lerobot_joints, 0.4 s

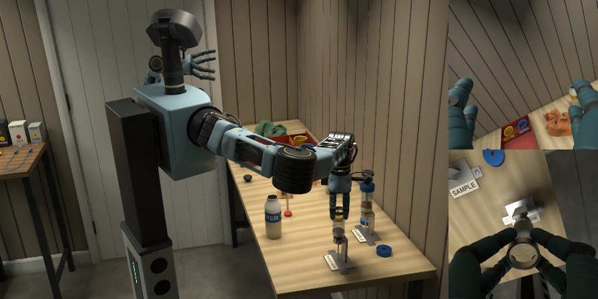R joints 60 84 -71 118 82 -81 165, 388 -358 181, 0 0 -100, -65 -76 0, 14, tips 19 -15 131, 19 16 130, -19 18 131, -19 -17 131. L joints -15 37 72 133 108 -73 43, 369 389 515, 88 -47 -7, -46 -78 -43, 112, tips 19 66 131, 19 -66 131, -19 -66 131, -19 66 131. Torso joints 781. Base. Camera -435 -1293 902, 41 83 -38, 88 -47 -8
{"right_j1.pos": 60.0, "right_j2.pos": 83.9, "right_j3.pos": -71.4, "right_j4.pos": 118.4, "right_j5.pos": 81.9, "right_j6.pos": -81.4, "right_j7.pos": 165.3, "right_grip.pos": 13, "right_thumb_x.pos": 18.9, "right_thumb_y.pos": -14.6, "right_thumb_z.pos": 130.7, "right_index_x.pos": 18.6, "right_index_y.pos": 15.6, "right_index_z.pos": 130.3, "right_middle_x.pos": -18.6, "right_middle_y.pos": 18.1, "right_middle_z.pos": 131.1, "right_ring_x.pos": -18.6, "right_ring_y.pos": -17.5, "right_ring_z.pos": 130.7, "left_j1.pos": -14.9, "left_j2.pos": 37.3, "left_j3.pos": 71.7, "left_j4.pos": 133.0, "left_j5.pos": 108.1, "left_j6.pos": -73.4, "left_j7.pos": 43.4, "left_grip.pos": 100, "left_thumb_x.pos": 18.6, "left_thumb_y.pos": 66.1, "left_thumb_z.pos": 131.0, "left_index_x.pos": 18.6, "left_index_y.pos": -66.1, "left_index_z.pos": 131.0, "left_middle_x.pos": -18.6, "left_middle_y.pos": -66.1, "left_middle_z.pos": 131.0, "left_ring_x.pos": -18.6, "left_ring_y.pos": 66.2, "left_ring_z.pos": 131.0, "t1.pos": 781.3, "forward.pos": 0.0, "left.pos": 0.0, "turn_left.pos": 0.0}

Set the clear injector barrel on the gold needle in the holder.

{"right_j1.pos": 59.2, "right_j2.pos": 83.8, "right_j3.pos": -70.6, "right_j4.pos": 118.3, "right_j5.pos": 81.9, "right_j6.pos": -81.5, "right_j7.pos": 127.3, "right_grip.pos": 31, "right_thumb_x.pos": 18.9, "right_thumb_y.pos": -24.9, "right_thumb_z.pos": 130.9, "right_index_x.pos": 18.6, "right_index_y.pos": 24.3, "right_index_z.pos": 131.0, "right_middle_x.pos": -18.6, "right_middle_y.pos": 24.1, "right_middle_z.pos": 131.3, "right_ring_x.pos": -18.6, "right_ring_y.pos": -24.6, "right_ring_z.pos": 130.9, "left_j1.pos": -14.9, "left_j2.pos": 37.3, "left_j3.pos": 71.8, "left_j4.pos": 133.1, "left_j5.pos": 108.2, "left_j6.pos": -73.4, "left_j7.pos": 43.5, "left_grip.pos": 100, "left_thumb_x.pos": 18.6, "left_thumb_y.pos": 66.1, "left_thumb_z.pos": 131.0, "left_index_x.pos": 18.6, "left_index_y.pos": -66.2, "left_index_z.pos": 131.0, "left_middle_x.pos": -18.6, "left_middle_y.pos": -66.2, "left_middle_z.pos": 131.0, "left_ring_x.pos": -18.6, "left_ring_y.pos": 66.2, "left_ring_z.pos": 131.0, "t1.pos": 781.2, "forward.pos": 0.0, "left.pos": 0.0, "turn_left.pos": 0.0}
